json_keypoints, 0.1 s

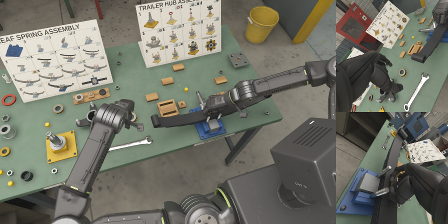R 455 -29 85, 8 3 -100, 31 95 5, 1, tips 10 28 91, 20 47 92, 5 37 60, -8 35 53, -18 34 48. L 452 309 233, 0 0 -100, -90 43 0, 38, tips 13 -5 104, 12 -74 105, 6 -37 62, -8 -34 55, -18 -33 50. Base. Camera 46 322 988, 45 -17 -88, -30 -95 3
{"right": {"points": [445.6, -32.4, 204.5, 452.2, -38.9, 84.4, 458.8, -18.8, 85.6], "thumb": [10.4, 28.4, 91.1], "index": [19.6, 46.9, 91.6], "middle": [5.2, 37.4, 59.7], "ring": [-8.5, 35.1, 53.2], "little": [-18.0, 33.6, 47.5]}, "left": {"points": [451.6, 309.3, 353.3, 425.4, 321.5, 233.3, 477.6, 296.7, 233.3], "thumb": [12.9, -4.8, 104.1], "index": [12.3, -73.8, 104.8], "middle": [5.6, -36.5, 62.0], "ring": [-8.0, -33.6, 55.1], "little": [-18.3, -33.2, 49.6]}, "base": [0.0, 0.0, 0.000]}

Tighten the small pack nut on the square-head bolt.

{"right": {"points": [447.7, -32.4, 204.2, 454.4, -38.5, 84.1, 460.7, -19.6, 85.1], "thumb": [15.4, 32.4, 88.1], "index": [17.0, 43.4, 89.4], "middle": [5.2, 37.4, 58.9], "ring": [-8.5, 35.1, 53.4], "little": [-17.4, 33.6, 46.6]}, "left": {"points": [452.4, 309.2, 353.0, 426.2, 321.4, 233.0, 478.2, 296.7, 232.9], "thumb": [13.3, -4.4, 104.1], "index": [12.8, -74.6, 104.6], "middle": [5.6, -36.4, 61.3], "ring": [-8.1, -33.6, 54.4], "little": [-18.2, -33.2, 49.7]}, "base": [-0.1, 0.0, 0.000]}
